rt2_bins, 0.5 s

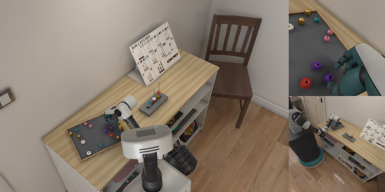R 572 -240 852, -4 14 -99, 97 24 0, 18, tips 15 23 124, 15 70 125, 7 43 74, -10 40 66, -21 39 59. Base. Camera -230 302 2063, 49 -50 -72, -71 -70 0

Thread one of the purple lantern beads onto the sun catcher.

0 128 128 111 128 128 128 206 128 128 128 128 128 128 128 128 128 128 128 128 128 128 128 128 128 128
